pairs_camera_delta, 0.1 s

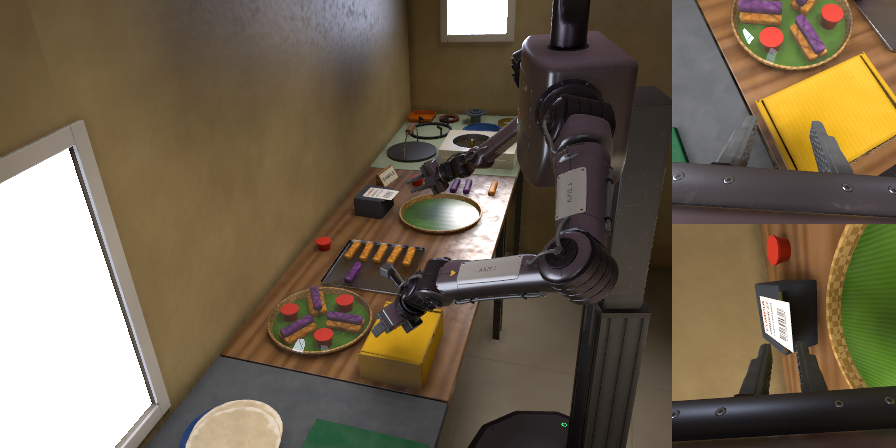R 270 -136 2150, -73 28 62, 50 84 21, 24. L 118 234 1392, -30 48 82, 80 -35 49, 54. Base. Camera 1853, -9 -87 -48

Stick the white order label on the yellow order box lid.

R: position x=+0 y=+0 z=-2 rotation rx=+0.2 ry=+0.0 rz=+0.0 | L: position x=+0 y=+1 z=-1 rotation rx=+0.2 ry=+0.0 rz=+0.0 | base forward=+3 left=-12 turn_left=+0.8
